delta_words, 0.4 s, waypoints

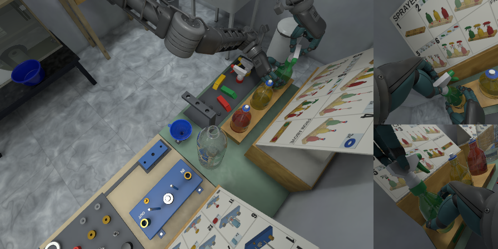R 348 628 501, 86 46 -20, -23 0 -97, 62, tips 16 9 124, 21 86 125, 4 87 125, -13 85 122. L 352 493 498, 1 100 1, -83 0 56, 10, tips 17 -32 124, 23 -59 125, 8 -56 124, -10 -44 56. Base. Camera 710, -8 91 41, 100 9 0

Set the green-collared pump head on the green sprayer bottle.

R away 2 tipaway 0 close 14t500527496i500487499m501492499r500496500 L left 2 down 2 near 2 cw 34 close 10t498479492i499508497m498512494r500501500
